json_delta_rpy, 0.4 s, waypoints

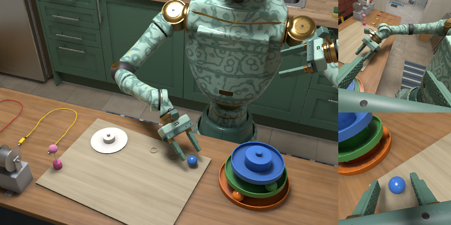R 581 -46 57, 46 67 -58, 82 -57 -1, 56. L 399 199 348, 3 -90 -44, -100 -4 1, 110. Camera 1498 162 1043, -72 -22 -65, -29 96 -1

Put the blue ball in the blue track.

{"right": {"position": {"x": 8.0, "y": 10.2, "z": -28.0}, "rotation": {"roll": 0.0, "pitch": 0.0, "yaw": -0.3}}, "left": {"position": {"x": -0.2, "y": -0.1, "z": 0.4}}}
